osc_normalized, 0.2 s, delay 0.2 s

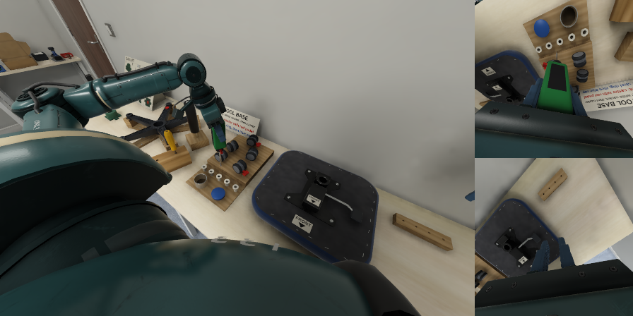R 504 -243 312, 10 -5 -99, -47 -88 -1, 20. L 406 354 263, 22 -14 -97, 55 83 0, 42. Base. Head 37 46. Camera 94 49 589, 56 42 -72, 60 -80 0

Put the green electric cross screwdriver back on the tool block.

[0.000, 0.000, 0.000, 0.000, 0.000, 0.000, 0.64, -0.099, 0.270, -0.011, 0.006, 0.006, 0.058, 0.45, 0.000, 0.000, 0.000, 0.000, 0.000]
